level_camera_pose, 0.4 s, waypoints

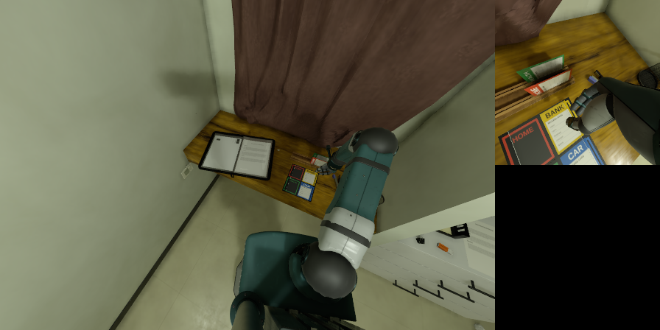R 444 861 547, -50 84 23, 86 50 5, 16, tips 15 31 124, 21 61 125, 4 62 125. Base. Camera 1734, 0 82 57, 100 0 0
R611715387450584523586550505016t500500500i500500500m500500500 B500500500

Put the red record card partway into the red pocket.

R611711390460591507583533545016i500500501
